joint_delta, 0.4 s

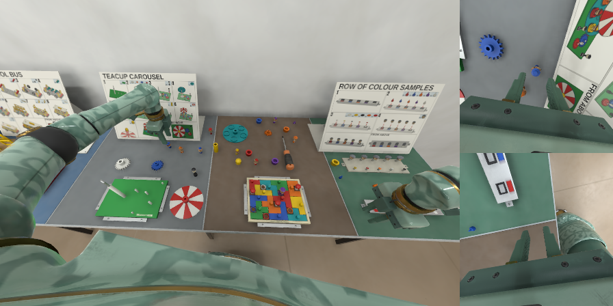R joints 94 81 -118 118 -126 75 -80, 347 -400 79, 0 0 -100, -99 -16 0, 26. L joints 64 45 -63 68 101 -103 -34, 541 384 70, -2 0 -100, 99 10 -2, 40. Torso joints 357. Base. Camera 132 14 585, 59 11 -80, 19 -98 0

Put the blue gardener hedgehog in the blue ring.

L497500500498489508493500
